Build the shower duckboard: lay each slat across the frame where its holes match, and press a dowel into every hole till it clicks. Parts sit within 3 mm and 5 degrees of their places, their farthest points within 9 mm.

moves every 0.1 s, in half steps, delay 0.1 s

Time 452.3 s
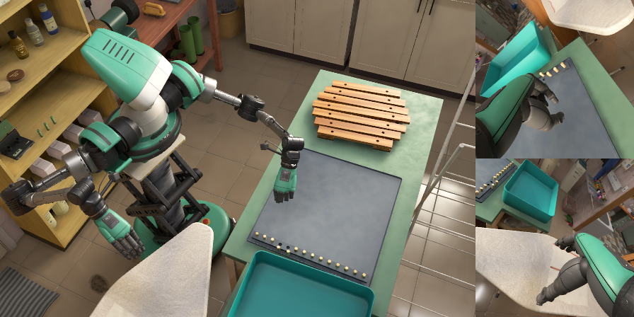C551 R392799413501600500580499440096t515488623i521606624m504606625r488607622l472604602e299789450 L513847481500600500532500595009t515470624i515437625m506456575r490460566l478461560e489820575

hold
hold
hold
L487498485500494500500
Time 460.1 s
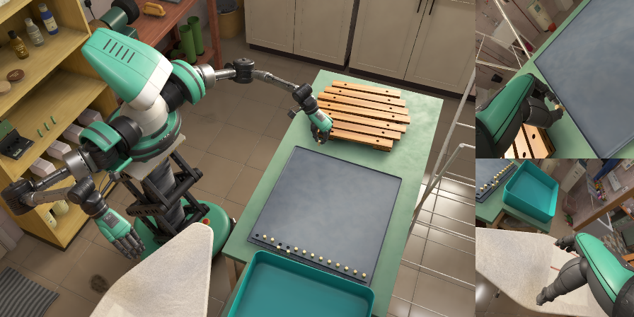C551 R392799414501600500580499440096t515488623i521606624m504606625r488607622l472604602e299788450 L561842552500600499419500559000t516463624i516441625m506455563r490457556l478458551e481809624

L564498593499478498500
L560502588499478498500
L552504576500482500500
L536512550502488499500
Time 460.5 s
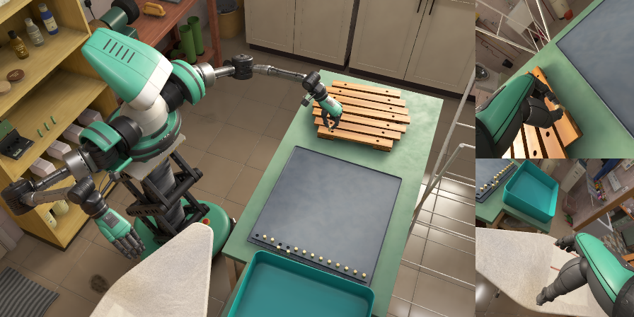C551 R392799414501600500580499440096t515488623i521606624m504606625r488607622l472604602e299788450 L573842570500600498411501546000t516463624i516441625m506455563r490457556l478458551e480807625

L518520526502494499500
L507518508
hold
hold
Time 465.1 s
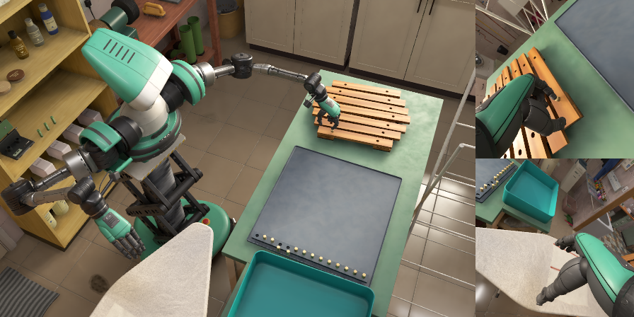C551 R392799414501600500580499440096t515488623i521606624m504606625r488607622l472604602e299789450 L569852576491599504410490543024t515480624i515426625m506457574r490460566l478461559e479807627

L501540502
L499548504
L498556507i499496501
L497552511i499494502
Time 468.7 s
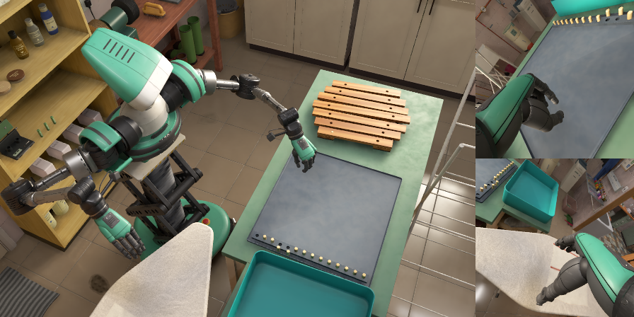C551 R392799414501600500580500440096t515488623i521606624m504606625r488607622l472604602e299788450 L533846509500600500443500582009t515470624i516436625m506456574r490460566l479461559e486821602

L443500402500522500500
L443500402500522500500
L441500403498522501500
L442500405498522501500
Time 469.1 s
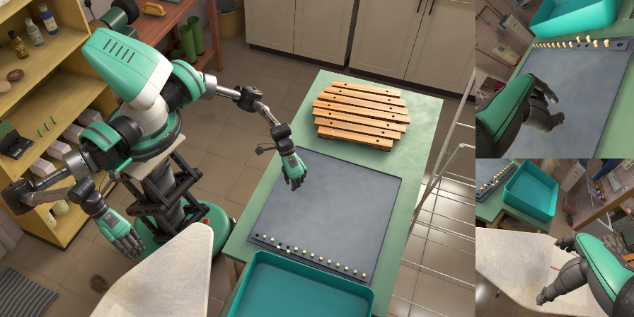C551 R392799414501600500580499440096t515488623i521606624m504606625r488607622l472604602e299788450 L521846489500600500457500590010t515471624i516436625m506456574r490460566l479461559e487824585

L441500403500522500500
L443500402500524500500
L443500402498522501500
L442500405498522499500
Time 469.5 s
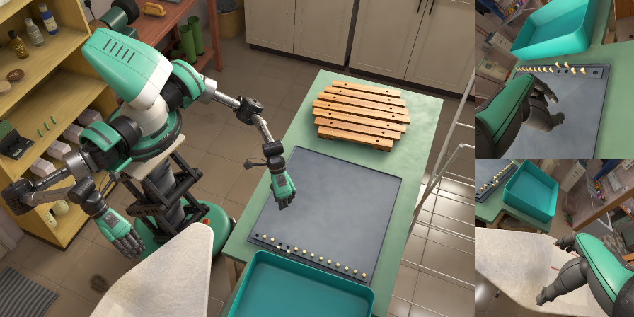C551 R392799414501600500580499440096t515488623i521606624m504606625r488607622l472604602e299788450 L509846468499600501473499596010t515471624i516436625m506456574r490460566l479461559e486823567

L446502412499520498500
L454506424500518500500e485484436
L470514449498512501500
L486522475
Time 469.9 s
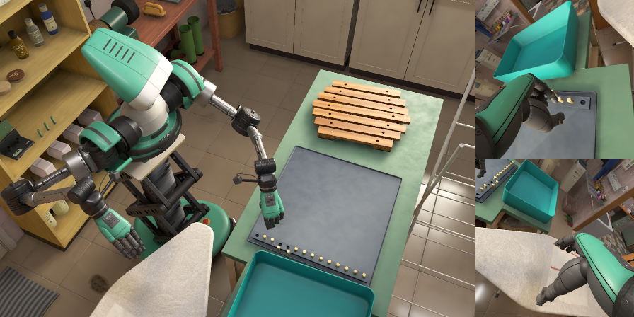C551 R392799414501600500580499440096t515488623i521606624m504606625r488607622l472604602e299789450 L498847451500600501486499599010t515471624i516436625m506456574r490460566l479461559e482821554

L496516493
hold
hold
L500500500
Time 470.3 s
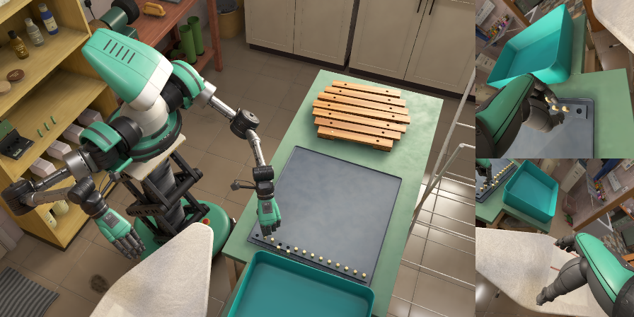C551 R392799414501600500580499440096t515488623i521606624m504606625r488607622l472604602e299789450 L497850449500600500487500599010t515471624i516436625m506456574r490460566l479461559e482821553

hold
hold
L501512496
L501524491
L500534492
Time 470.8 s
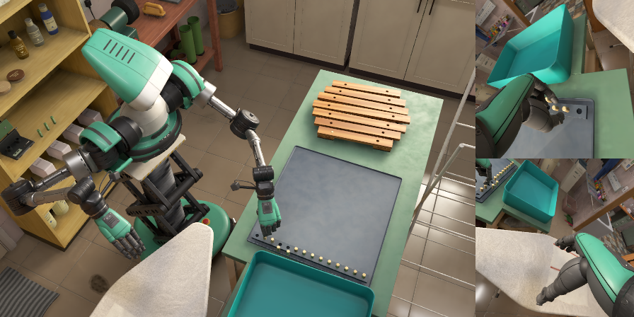C551 R392799414501600500580499440096t515488623i521606624m504606625r488607622l472604602e299789450 L497852448500600500487500599010t515471624i516436625m506456574r490460566l479461559e481822552

L500532494
L501528498
L500520500
L499512502
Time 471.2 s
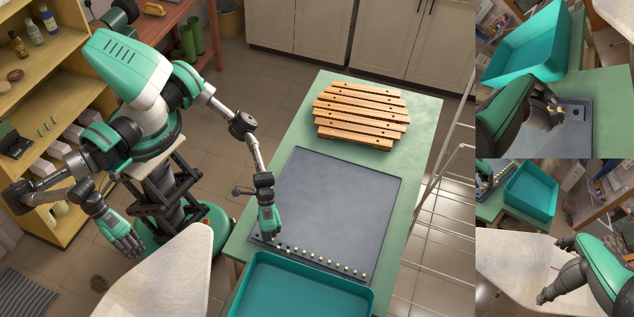C551 R392799414501600500580500440096t515488623i521606624m504606625r488607622l472604602e299789450 L498858447500600500487500599010t515471624i516436625m506456574r490460566l479461559e480824552

hold
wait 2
Lt500496500i500503500
hold
Lt500496500i500504500
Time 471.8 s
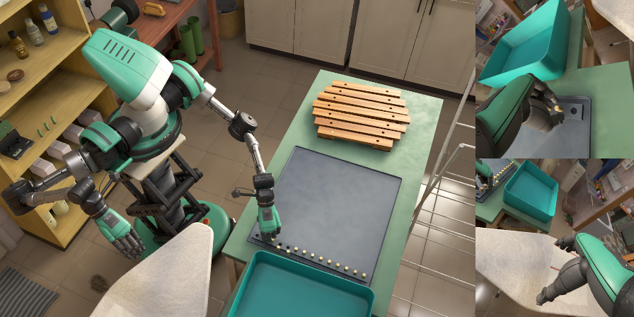C551 R392799414501600500580499440096t515488623i521606624m504606625r488607622l472604602e299789450 L497859447500600500487500599008t515469624i516437625m506456574r490460566l479461559e479824553

Lt500497500i500504500
Lt500497500i500504500
Lt499497500i500503500
Lt500498499i500503499
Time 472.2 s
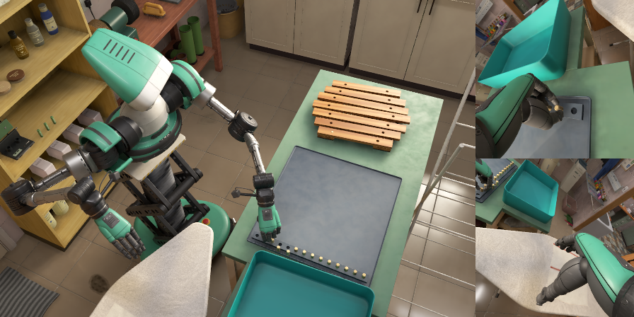C551 R392799414501600500580499440096t515488623i521606624m504606625r488607622l472604602e299789450 L497859447500600500487500599002t515466624i516441625m506456574r490460566l479461559e479824553

L500500500t500494498i501507498m500500497r500499498l500500498
Lt502490496i502510496r500500497l501500497
Lt501490497m500500497r500500497
L500492500t501490497m500500497r500500497l501499497
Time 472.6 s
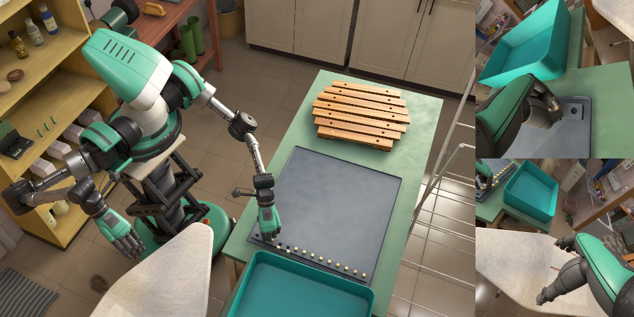C551 R392799414501600500580499440096t515488623i521606624m504606625r488607622l472604602e299789450 L497859447500600500487500599000t515464623i516443625m506456572r490460564l479461557e479824552

L500480500i501509497m500500497r500500497
L500464500m500500497r500500497l500500498
L500450500m500500497r500500497l500500498
L500446500
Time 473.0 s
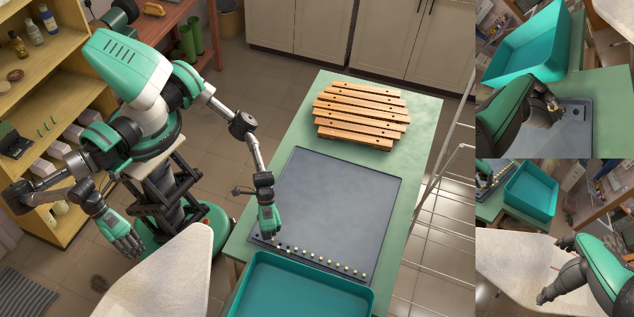C551 R392799414501600500580499440096t515488623i521606624m504606625r488607622l472604602e299789450 L497854447500600500487500599000t515464623i516443625m506456568r490460560l479460554e481822552

L500452500m500500497r500499497l500499498
L500470500
L500486500m500500497l500499498
Lr500499499l500499499
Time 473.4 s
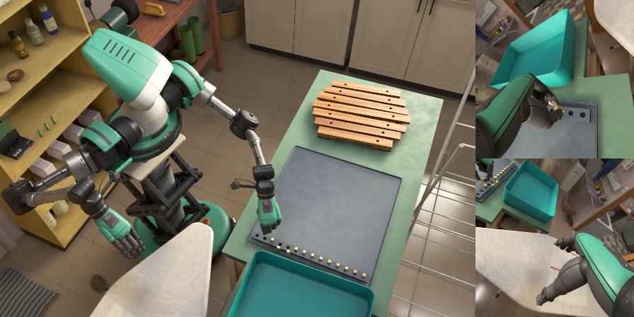C551 R392799414501600500580499440096t515488623i521606624m504606625r488607622l472604602e299789450 L498846447500600500487500599000t515464623i516443625m507456565r490459557l478459552e481819551

hold
hold
L510498518500498500500t502491497m500499499r499499499
L520498538500494500500
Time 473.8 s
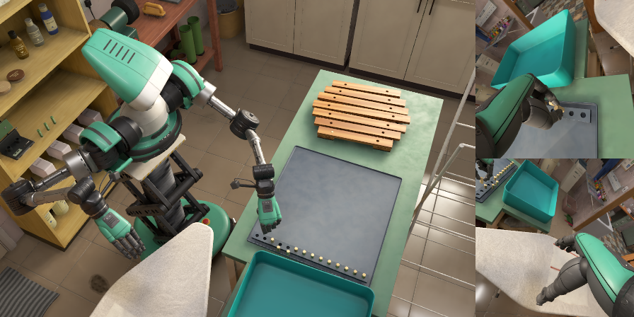C551 R392799414501600500580500440096t515488623i521606624m504606625r488607622l472604602e299789450 L498845448500600500487500599000t515464623i516443625m507455563r490458556l478458551e482820552

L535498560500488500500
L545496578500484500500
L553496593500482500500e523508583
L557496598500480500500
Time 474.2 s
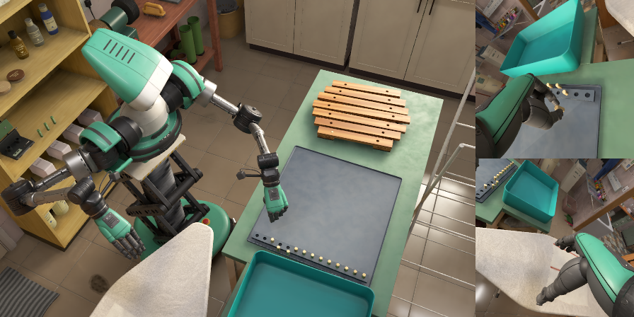C551 R392799414501600500580499440096t515488623i521606624m504606625r488607622l472604602e299789450 L507845463500600499476501597001t516464623i516443625m507455563r490458556l478458551e486822566

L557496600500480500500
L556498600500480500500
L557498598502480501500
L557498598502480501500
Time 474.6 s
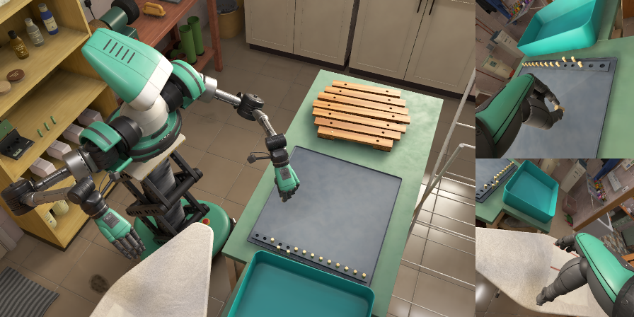C551 R392799414501600500580500440096t515488623i521606624m504606625r488607622l472604602e299789450 L519844484500600499462501592000t516461623i516446624m507455563r490458556l478458551e488823584

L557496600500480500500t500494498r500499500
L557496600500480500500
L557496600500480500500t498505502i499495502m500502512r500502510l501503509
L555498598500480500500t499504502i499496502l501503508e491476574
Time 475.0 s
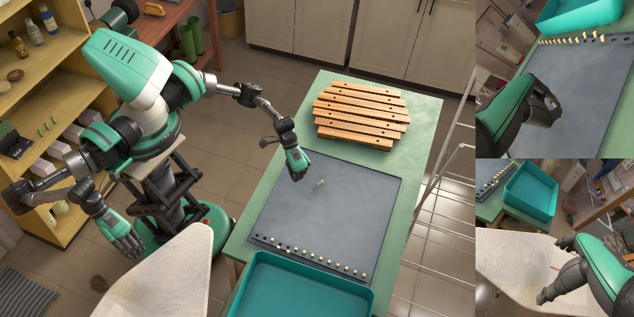C551 R392799414501600500580499440096t515488623i521606624m504606625r488607622l472604602e299789450 L531844505500600499449501586000t516460622i517447624m507456565r490458558l478459553e487821601

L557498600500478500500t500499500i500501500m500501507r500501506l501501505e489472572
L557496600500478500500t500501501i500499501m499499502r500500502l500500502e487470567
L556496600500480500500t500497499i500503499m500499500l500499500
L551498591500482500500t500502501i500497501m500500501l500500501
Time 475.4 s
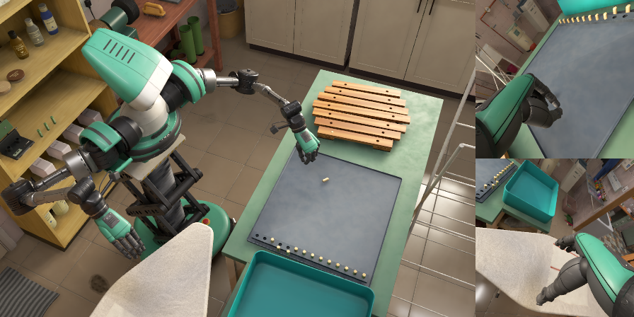C551 R392799414501600500580499440096t515488623i521606624m504606625r488607622l472604602e299789450 L543843526501600498436502577000t515462624i516445625m506456573r490459565l479461559e484815616

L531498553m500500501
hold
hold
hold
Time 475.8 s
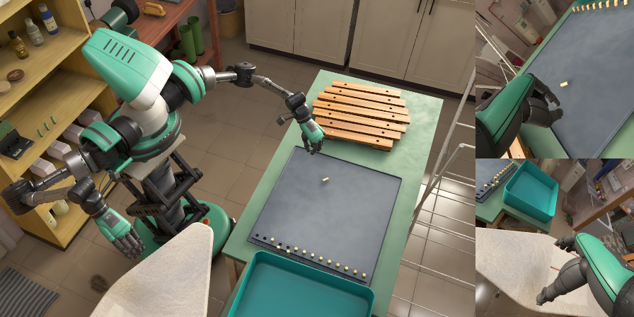C551 R392799414501600500580499440096t515488623i521606624m504606625r488607622l472604602e299789450 L547843533501600498433502574000t515463624i516443625m506456574r490460566l479461560e482813619

L500500500 B502500500
B510502500
B520504500
B527506499
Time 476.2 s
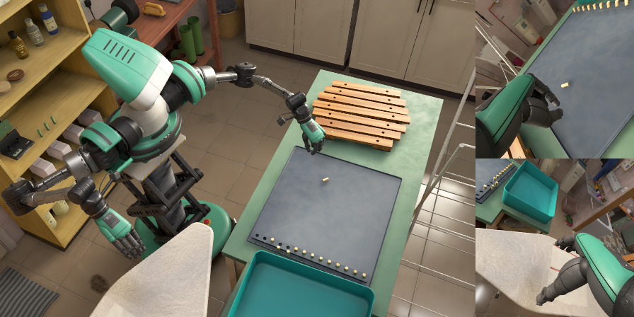C551 R394798413501600500580499440096t515488623i521606624m504606625r488607622l472604602e303789448 L549842532501600498433502574000t515463624i516443625m506456574r490460566l479461560e486813618

B529506499
L504502499 B526506500
B517504500
hold
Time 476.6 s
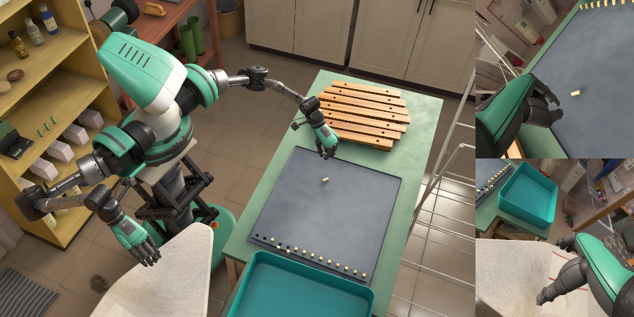C551 R407799407500600500580500440096t515488623i521606624m504606625r488607622l472604602e312789443 L561844526500600499433501574000t515463624i516443626m506456574r490460566l479461560e496813613

hold
hold
hold
hold
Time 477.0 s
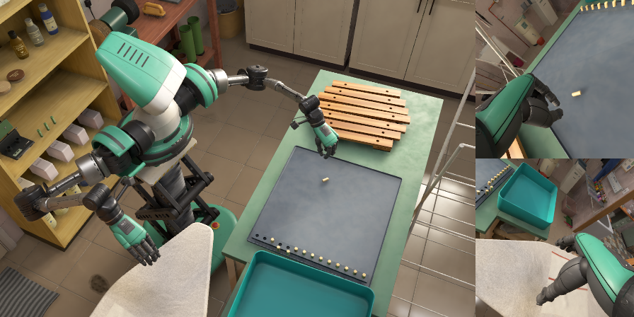C551 R404798408501600500580499440096t515488623i521606624m504606625r488607622l472604602e312789444 L559842527501600498433502574000t515463624i516443626m506456574r490460566l479461560e496813613

hold
hold
hold
hold
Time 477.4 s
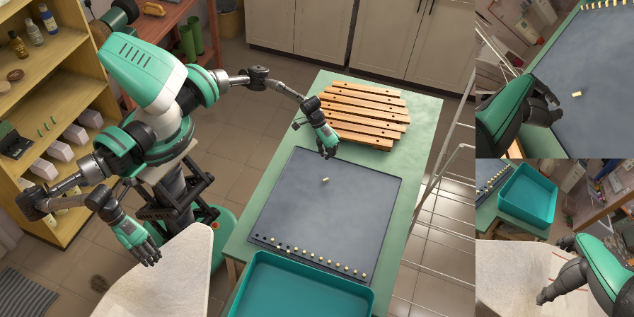C551 R405799408501600500580500440096t515488623i521606624m504606625r488607622l472604602e312789443 L560843527501600499433502574000t515463624i516443626m506456574r490460566l479461560e496813613

hold
L503502497497504505500t500502500i499498500
L504504493493508511500t500508500i499493500
L507506489489512518500t500508500i499492500
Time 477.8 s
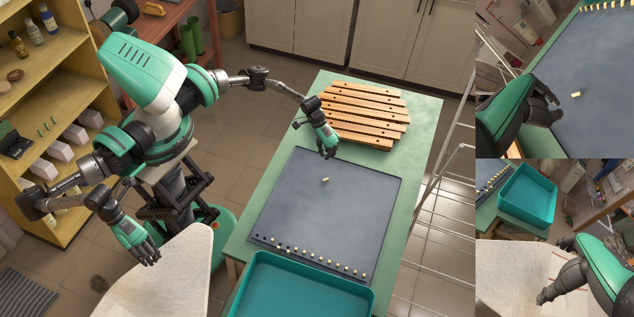C551 R405799408501600500580499440096t515488623i521606624m504606625r488607622l472604602e312789444 L560843526497600496435501576002t515466624i516441625m506456574r490460566l479461560e496813612

L506510486486514523500
L507512481483516528500
L509512481482518529500
L511512480482520529500
